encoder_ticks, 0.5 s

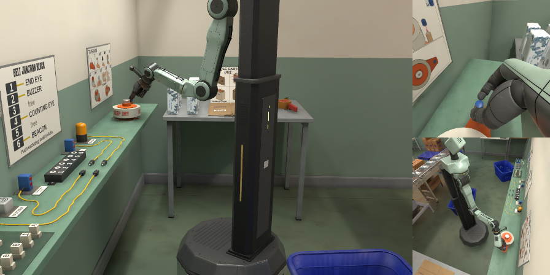R joints -5 7 102 -22 -65 77, 691 13 93, 49 30 -82, 52 -85 -1, 10, tips 21 36 148, 21 77 150, 9 53 80, -14 51 72. Torso joints 726. Base. Camera -999 1673 533, 55 -79 -28, -82 -57 1
1987,2130,3212,1802,1303,2928,10,21,36,148,21,77,150,9,53,80,-14,51,72,726,0,0,2048

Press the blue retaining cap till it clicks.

1988,2134,3231,1806,1283,2919,6,19,39,148,21,73,150,8,52,89,-14,49,80,726,0,0,2048
